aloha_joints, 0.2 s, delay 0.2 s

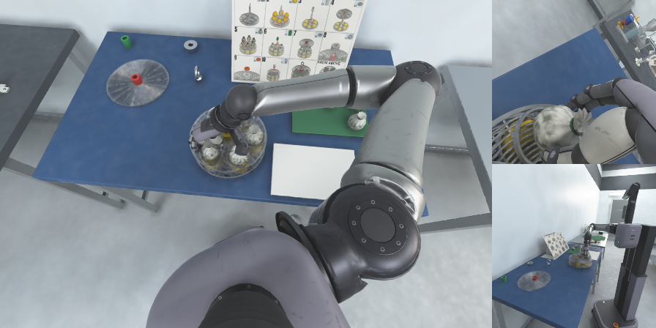R joints 86 61 79 128 -103 -43 4, 392 -40 121, 0 0 -100, 41 91 0, 41, tips 13 10 105, 20 63 105, 6 64 105, -8 36 47. Torso joints 845. Base. Head -24 67. Camera 104 -25 643, 36 -16 -92, -41 -91 0
[1.509, 1.058, 1.384, 2.235, -1.789, -0.759, 0.062, 0.51, 0.013, 0.010, 0.105, 0.020, 0.063, 0.105, 0.006, 0.064, 0.105, -0.008, 0.036, 0.047, 0.845, 0.000, 0.000, 0.000, -0.418, 1.171]

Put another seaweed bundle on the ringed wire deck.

[1.470, 1.036, 1.350, 2.208, -1.850, -0.715, 0.074, 0.33, 0.013, 0.016, 0.104, 0.020, 0.061, 0.105, 0.005, 0.061, 0.105, -0.008, 0.035, 0.047, 0.845, 0.000, 0.000, 0.000, -0.417, 1.170]
